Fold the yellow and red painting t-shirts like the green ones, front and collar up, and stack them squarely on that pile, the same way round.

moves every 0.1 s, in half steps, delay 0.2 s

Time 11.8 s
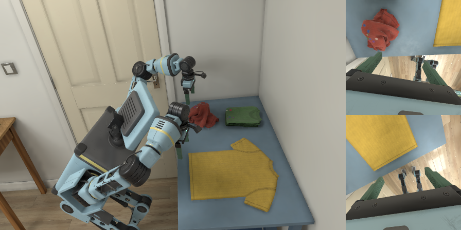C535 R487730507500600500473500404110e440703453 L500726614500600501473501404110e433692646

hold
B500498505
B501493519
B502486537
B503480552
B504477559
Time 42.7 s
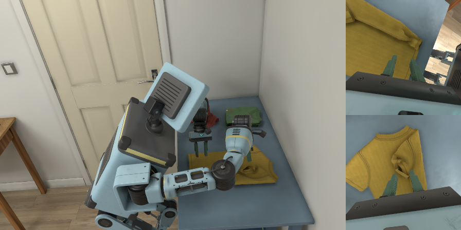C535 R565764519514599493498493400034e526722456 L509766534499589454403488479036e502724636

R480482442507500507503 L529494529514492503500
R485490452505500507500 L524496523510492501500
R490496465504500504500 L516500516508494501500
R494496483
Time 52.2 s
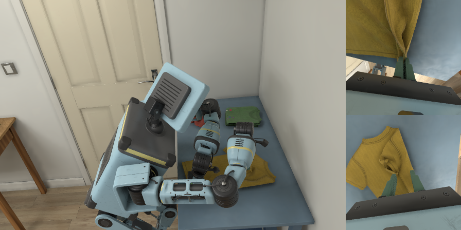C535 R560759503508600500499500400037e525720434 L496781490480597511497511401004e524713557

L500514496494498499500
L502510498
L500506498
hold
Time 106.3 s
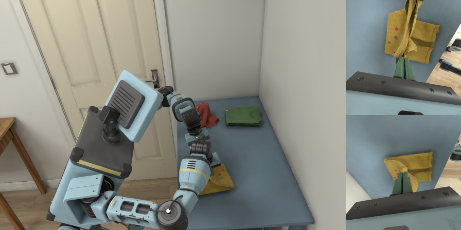C535 R516756490517596524404521484002e476719408 L512755525524596483404521484002e469715605

hold
hold
hold
hold
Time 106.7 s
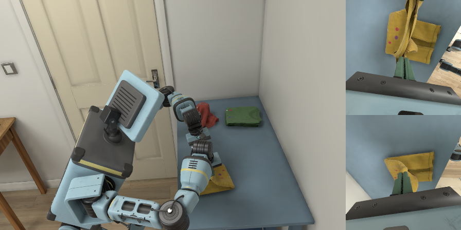C535 R516756490516596524404521484002e477719408 L512755526524596483404521484002e469715605

R490504499500500496500 L490504499500500496500
R482512500501500494500 L478512500501500494500
R472520499501500490500 L468520499501500490500
R468528499501500486500 L464526498501500488500
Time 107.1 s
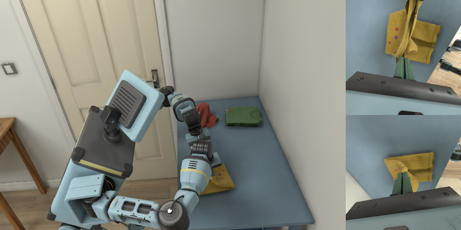C535 R516757490517595524404522484002e476720407 L511756525525595483404522484002e469715605

R466534496502500484500 L462532496503500486500
R466538496502500484500 L462538496503500486500
R468542497503500486500 L464542496501500486500
R472544497503500488500 L470544497501500488500
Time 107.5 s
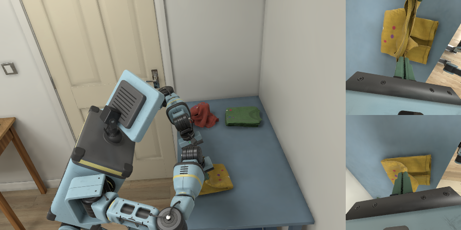C535 R509762490526593525406531484002e474723402 L504761525533593485406531484002e467717608

R476544495501500490500 L474544497501500490500
R480544496501500492500 L478542496501500492500e502516498
R486536497501500492500 L484536496501500492500e502512496
R492526497501500494500 L490528499503500494500
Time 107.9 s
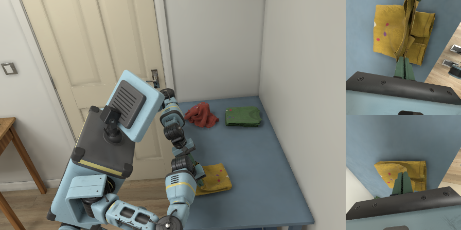C535 R502772489535590527410540485002e472728398 L497771524542590486410540485002e467722609

R494516497
R498504500500500498500 L500504500
hold
hold
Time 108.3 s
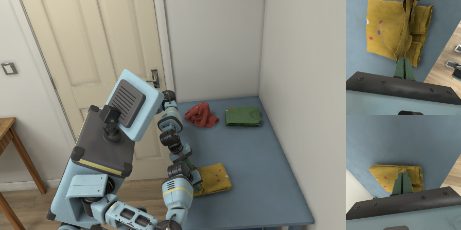C535 R500778488538588528411544485002e471731396 L495777524546588487411544485002e468724608

hold
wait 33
R498504500 L498504500500500498500
R496508500 L494506499
R494510497500500498500 L490510501500498498500
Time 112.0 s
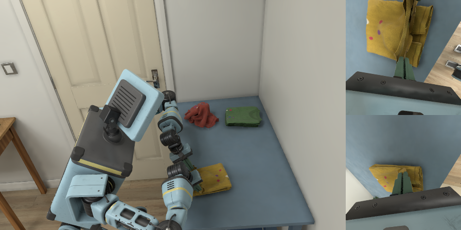C535 R500778488539588528412544485002e471732396 L495777524546588487411544485002e468724608

R494512497500500496500 L488514501500498496500
R492514497 L488516499500500496500
R492514497500500498500 L488514499
R494512497500500498500 L490510501500500498500
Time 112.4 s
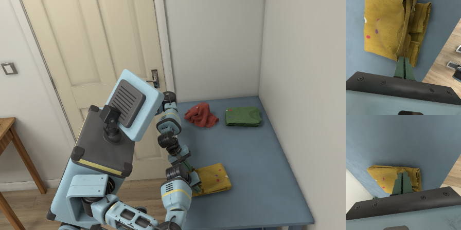C535 R499780488540587528412546485002e470733396 L493780524548587487413546485002e468726607

R496510498500500498500 L492508501
hold
hold
hold
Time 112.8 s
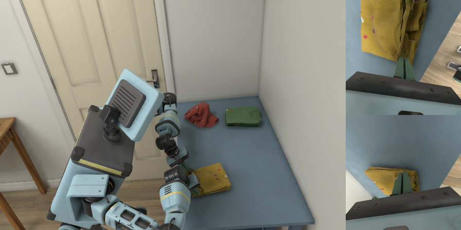C535 R497783488541587528413546485002e470735395 L491782524549586487413547485002e468727607

hold
R500500500497500506510 L500500500499500506510
R500498500497500512518 L500500500499500512518
R500498500498500520500 L500500500498500520500
R500500500495500528507 L500498500497500528507
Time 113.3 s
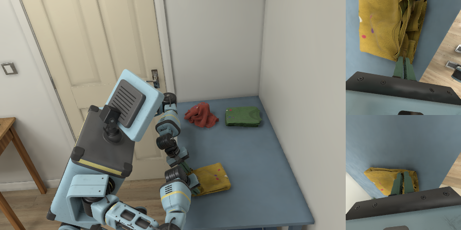C535 R497783487539588527411544484014e470735395 L491782524546588487412544485012e468727607

R500500500493500531500 L502498500497500532500
R502498504493500531507 L504500498496500534507
R502498502492502533500 L504502498496498534500
R502500502490502533504e519490532 L502500498496498534505e505498492
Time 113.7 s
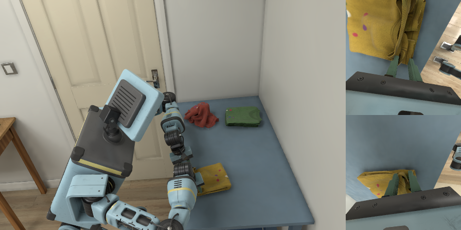C535 R497782487520595523404524483033e472733398 L491782524526595485404524484032e468727608

R500500504493500529500 L500498498497500530500
R496498502493500525500 L498498496497500526500
R484500498496500518500 L485500494498500518500
R470504497497500512500 L473504493499500512500
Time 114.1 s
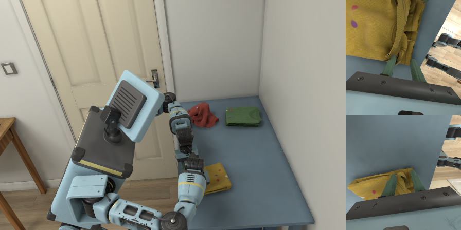C535 R497782488494598517401497483038e476731406 L491782523500598482402497483038e469727606

R460502496499500510500 L463502492499500510500
R458502496499500508500 L461502492499500510500
R458504496499500506500 L459504492
R460504496 L461504492
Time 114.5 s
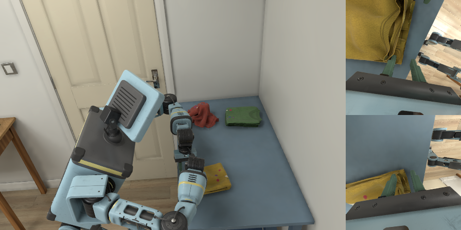C535 R491783487487598515402490483038e476732406 L485782521493598481402490483038e469728606

R460502496 L461502492
R462502496 L465502492e502494496
R474502495e497494494 L473502493
R487500495500500498500 L480498498
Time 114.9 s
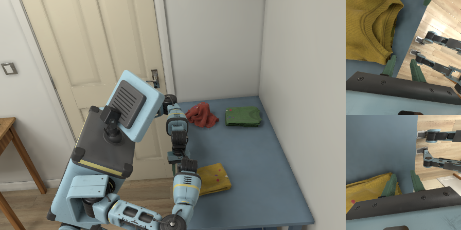C535 R482783486485598515402488483038e474733403 L476783520492598481402488483038e469729606

R493492493 L488492501500500498500
R497484492 L491486505
R499472490500500498500 L495474508500500498500
R499466490 L497468510500500498500
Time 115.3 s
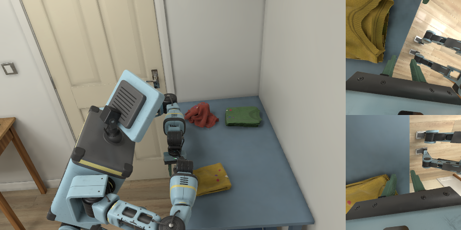C535 R479782485486598515402489483038e473732401 L472782519493598481402489483038e469728606

R499462488500500498500 L497466512
R499462488500500498500 L497464512500500498500
R499468492500500498500 L499468512
R499476494 L499478510
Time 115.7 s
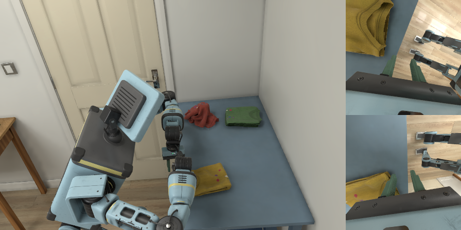C535 R479775482488598516402491483038e472728399 L471775521494598481402491483038e468724608

R500486496 L502488504
hold
L500500500
hold
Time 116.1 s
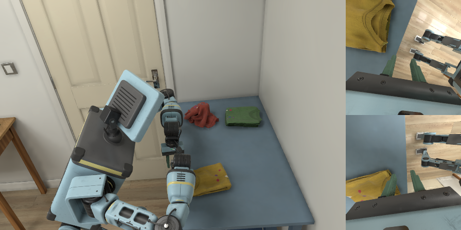C535 R478770481489598515402491483038e472726397 L471770523494598481402491483038e467722610

L500500500500502498503
R502500496500496498500 L506500499502508498500
R505498488500490496500 L512498497502514498509
R508494483501486494500 L521498496502520496500
R510492479503482492500 L525496495503528494512
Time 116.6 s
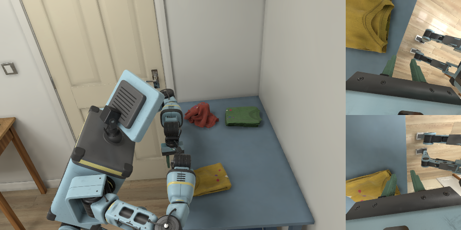C535 R479770481489598515402492482038e472726397 L472770523495598482401492485038e467722609

R513494475503480492500 L529496495503532492500
R515494473501478492500 L533498493503534492507
R517492476501476492500 L533498491503534492500
R516492478503476492500 L533498491505534492507e510488481
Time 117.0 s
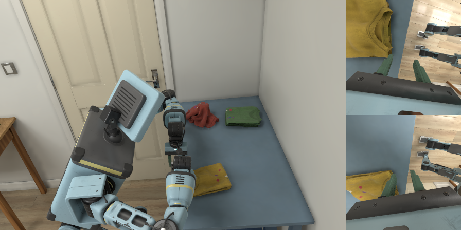C535 R481769476492598516405498469038e469726393 L477770522495599485400496505054e469722606

R517494476503478492500 L531498491505534492500
R519496476501478492500 L531500491503534492507
R518498478501478492500 L531502491503534492500
R520498480503478490500 L533500491505534492507
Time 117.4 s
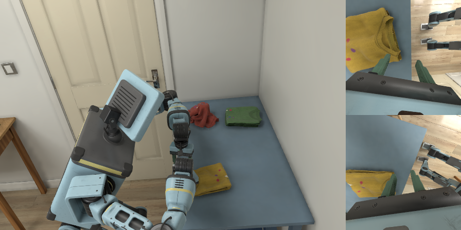C535 R485767471496599516412504453038e466725389 L484769520497599490405500531068e471720601

R520498478501478490500 L531500491505536494500
R520498478501478492500 L531500491503536494505
R520500480501476492500 L531504489502534496500
R522500480499476492500 L533506490502534498505
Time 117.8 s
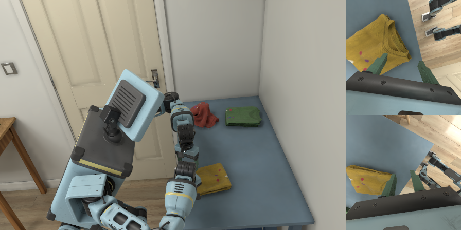C535 R489767466500599517422511439038e464726386 L491769518499600493417503556082e473720596

R524500480499478492500 L532508487502536498500
R526500483499478494500 L532510487502536496505
R526500483499476494500 L532514487502534496500
R528500481499476492500 L532516487502534498506e509500473
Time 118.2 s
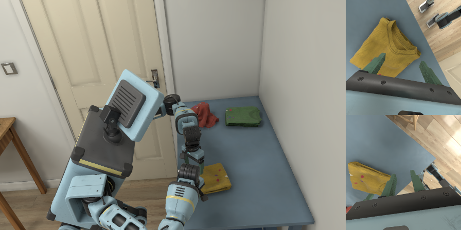C535 R494767462503598517435515426038e462726383 L498770516499600495435503576092e475722591

R528500481499478492500e495494493 L532516485504536498500
R528500483499478492500 L532516485504536498504
R528500485499478492500 L530518487502534498500
R528500487499480494500 L528518487502530498500
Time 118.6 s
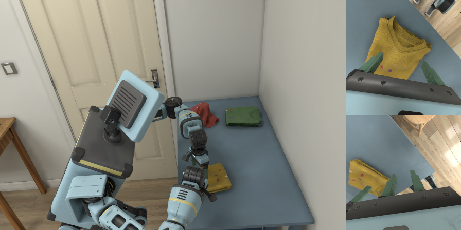C535 R500767458505598517450517415038e461726382 L505774513500600498458501591103e477722585

R521500490499484494500 L521514488500524498500
R515500492498488496500 L515510492500516498500
L508506497500508498500
hold
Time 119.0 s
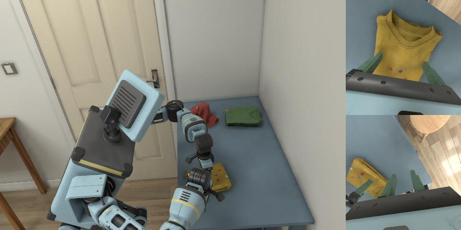C535 R506767455508598517465519408038e460726382 L511777510500600500480500598107e479724580

L500500500500500500500
hold
L500502500
L500510500
L500520500
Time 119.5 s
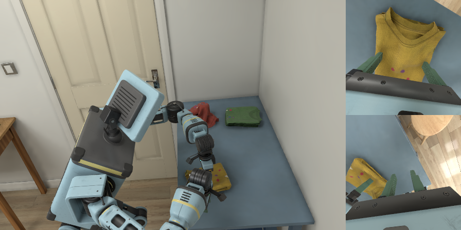C535 R507767454508598517467519407038e461726382 L512778510500600500483500599107e479725579

L500526500
L498526500500500502500
L498516500
L500504500
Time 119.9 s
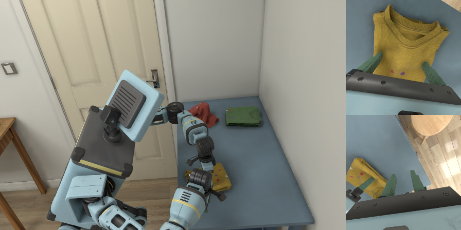C535 R507767454508598517467519407038e461726382 L512782510501600500483500599107e479727579

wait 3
L500502500
hold
L500504500
L500504500
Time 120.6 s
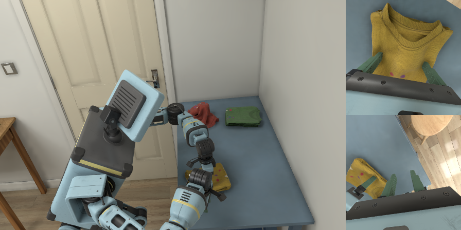C535 R507767454508598517467519407038e461726382 L512784510500600500483500599107e479728579

L500504500
L500504500
L500504500
L500504500
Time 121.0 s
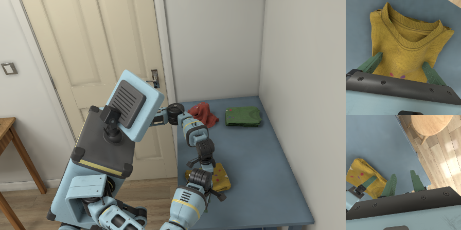C535 R507767454508598517467519407038e461726382 L512784510500600500483500599107e479728579

hold
hold
hold
hold
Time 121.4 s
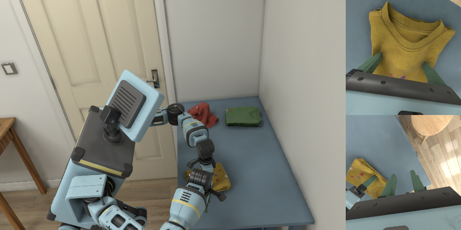C535 R507767454508598517467519407038e461726382 L512785510500600500483500599107e479729579

hold
L500502500500496500500
L500502500500490500500
L500502500500484500500
L500500500500478500500
L500502500498472500500
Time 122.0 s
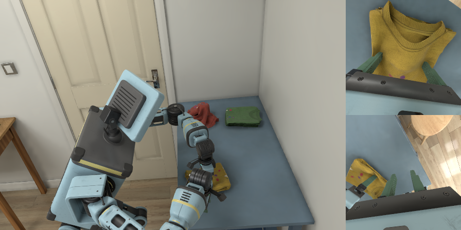C535 R507767454508598517467519407038e461726382 L512785510500600500478500598107e479729579

L500502500498470500500
L500502500500470500500
L500502500500472500500
L500502500500472500500
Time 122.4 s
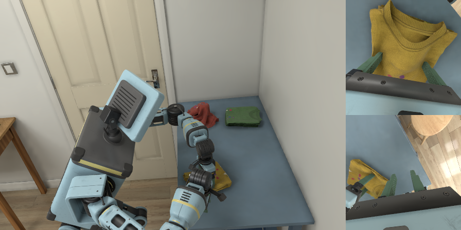C535 R507767454508598517467519407038e461726382 L512785510500600500458500591107e479729579

L500502500500472500500
L500502500500478500500
L500502500500484500500
L500502500500490500500
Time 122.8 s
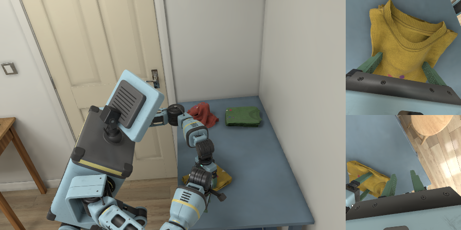C535 R507767454508598517467519407038e461726382 L512785510500600500440500580107e479730579

hold
hold
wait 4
L500500500500494500500
L502502500500486500500
